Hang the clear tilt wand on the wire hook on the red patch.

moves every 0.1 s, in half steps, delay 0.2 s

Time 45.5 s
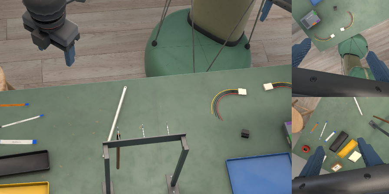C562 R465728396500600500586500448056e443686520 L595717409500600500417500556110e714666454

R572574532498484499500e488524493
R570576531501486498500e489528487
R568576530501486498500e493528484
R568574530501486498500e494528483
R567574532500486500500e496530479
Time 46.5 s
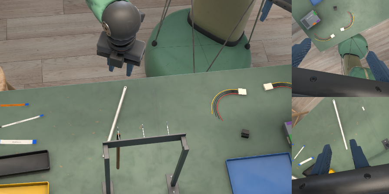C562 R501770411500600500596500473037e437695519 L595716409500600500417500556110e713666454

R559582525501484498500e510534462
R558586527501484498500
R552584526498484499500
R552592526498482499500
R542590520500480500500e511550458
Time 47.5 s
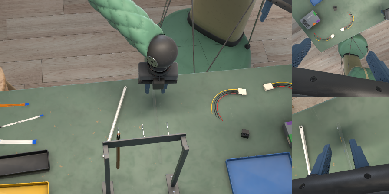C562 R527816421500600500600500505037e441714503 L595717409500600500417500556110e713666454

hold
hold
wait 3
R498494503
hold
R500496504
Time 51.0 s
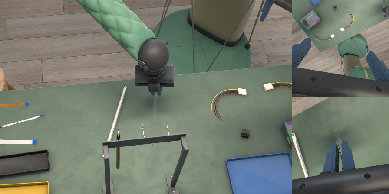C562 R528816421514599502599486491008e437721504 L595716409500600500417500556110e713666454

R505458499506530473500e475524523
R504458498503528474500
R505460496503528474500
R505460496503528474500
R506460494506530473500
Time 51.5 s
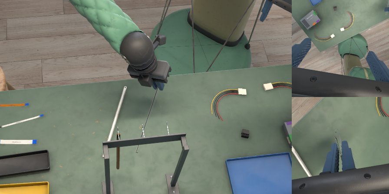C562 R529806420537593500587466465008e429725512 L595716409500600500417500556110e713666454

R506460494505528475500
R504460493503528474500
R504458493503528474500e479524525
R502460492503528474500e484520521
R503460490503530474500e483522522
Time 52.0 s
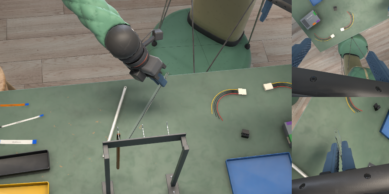C562 R531796417556582491564450442008e423730520 L595716409500600500417500556110e713666454

R503462488503530474500e484524521
R502462489503528474500e488518516
R503460488503528474500
R501462487502530476500
R499462486502530476500
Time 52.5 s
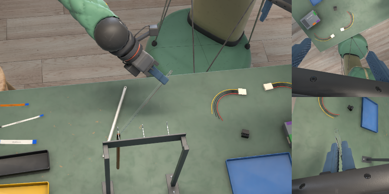C562 R531786414570568477534441427008e418733527 L595717409500600500417500556110e713666454

R499462486502530476500
R500462484503530474500
R498464483503530474500
R498466480502530476500
R498466480504530477500
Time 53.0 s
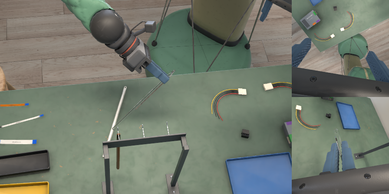C562 R531777409575553459499440420008e416733532 L595716409500600500417500556110e713666454

R499468481504532477500
R499468478504532477500
R497470477504530477500
R498472476504530477500
R496474475503532479500
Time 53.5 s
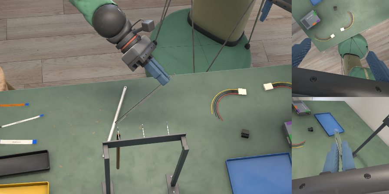C562 R531769403570539440464447423008e417724534 L595716409500600500417500556110e713667454

R496474475505532480500
R496476475505532480500
R495480472505532480500e556420470
R494484471505534480500e557434466
R491488472507532481500e559440465
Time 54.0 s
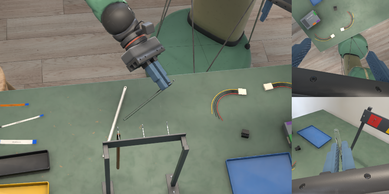C562 R530763395557529423434461436008e428699531 L595716409500600500417500556110e713666454

R494488471507532481500e563442463
R496490470505534480500e563450458
R496494470505534480500e563458455
R495498469508534479500
R495500472507532481500
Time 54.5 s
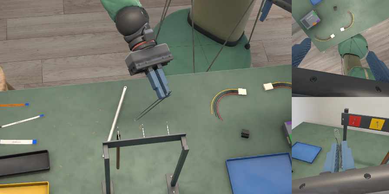C562 R528761386537524410412479458008e443682524 L595716409500600500417500556110e713666454

R495502472507530481500
R497504473507528483500
R498506476505522487500
R501506478502514492500
R501508478502508497500
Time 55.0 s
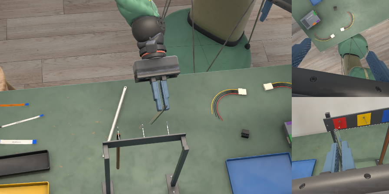C562 R527762378517526405402497482008e458673515 L595716409500600500417500556110e713666454

R501504487501502498500
R501500498
hold
hold
hold
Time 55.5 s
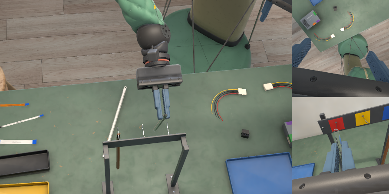C562 R528764374513527404401500487008e462674511 L595717409500600500417500556110e713666454

hold
R501498503
R501498503
R501496503
hold
hold
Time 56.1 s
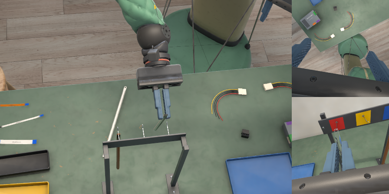C562 R528764374513527404401500486008e462674510 L595716409500600500417500556110e713666454

hold
R500500496
R502502489
R501502487
R502500489
R502502492
R501502494498500499500
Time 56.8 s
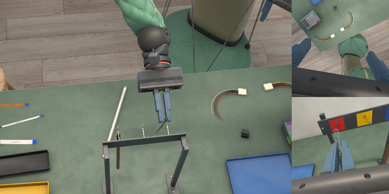C562 R528764371513527404401500487008e463675509 L595716409500600500417500556110e713666454

R500500496496500500500
R500500493494500499500
R500500493494500499500
R501500494496500500500
R501500494494500499500
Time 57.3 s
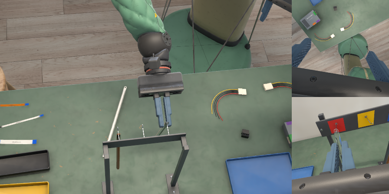C562 R529766369513524404401500487008e462678506 L595716409500600500417500556110e713666454

R501498494489500498500
R501498491485500498500
R501498491483500497500e483550477
R501498491483500497500e486550476
R501496491483500497500e483552477
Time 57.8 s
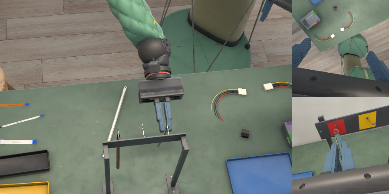C562 R529766366513516402401500487008e459685503 L595716409500600500417500556110e713666454

R501496491485500498500e483552477
R500496496487500499500e489544480
R501496498491500499500
hold
hold
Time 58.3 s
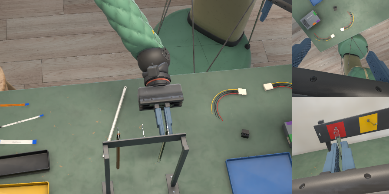C562 R529766363513503401401500487008e455695500 L595716409500600500417500556110e713666454

hold
R500496504500500500530
hold
hold
R501498503
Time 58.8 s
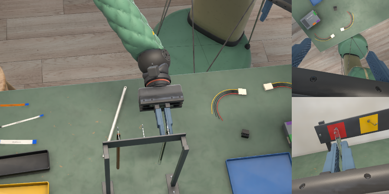C562 R529766363513501401401500487010e455696499 L595716409500600500417500556110e713666454

hold
hold
R497496512
R495496532
R493496556500500500539
R488496576
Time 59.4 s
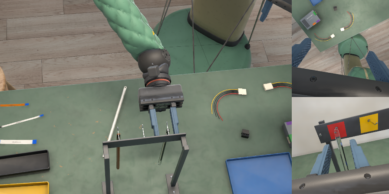C562 R529767363513501401401500487038e454696500 L595717409500600500417500556110e713666454

R487496587e468490539
R488496588e471490539
R491496576e477494533
R491498555e483500522
R495498532e490504510
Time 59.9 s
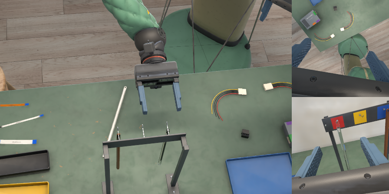C562 R527766382513502401401500487077e447692510 L595716409500600500417500556110e713666454

Re496506500
hold
R501496503
hold
hold
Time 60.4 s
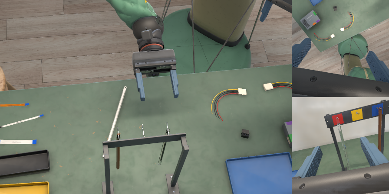C562 R526767390513502401401500487077e444691514 L595717409500600500417500556110e713666454

hold
hold
hold
hold
hold
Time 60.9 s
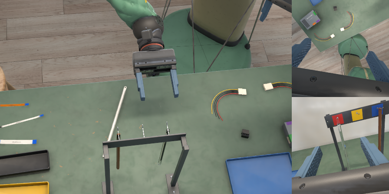C562 R526766390513502401401500487077e444690514 L595716409500600500417500556110e713666454

hold
hold
hold
hold
hold
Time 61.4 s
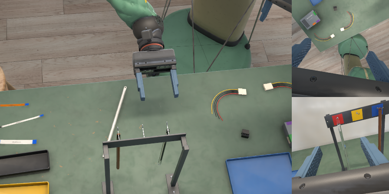C562 R526766390513502401401500487077e444690514 L595716409500600500417500556110e713666454

done
